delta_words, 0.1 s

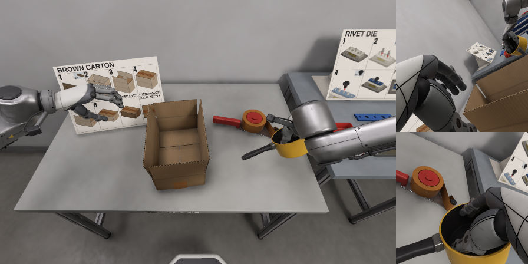R 294 549 386, -4 100 -8, 49 9 87, 60, tips 15 34 137, 26 106 137, 9 113 134, -14 107 132. L -280 455 441, 52 82 24, -74 57 -35, 59, tips 12 -13 134, 24 -88 135, 7 -89 135, -12 -89 132. Base. Head 0 52. Camera 1507, 0 79 62, 100 0 0

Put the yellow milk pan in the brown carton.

R left 2 up 35 away 23 ccw 9 open 44t491437487i502531486m499514496r496517493 L right 0 open 1t500500500i500500500m500500500r500500500 B500500500
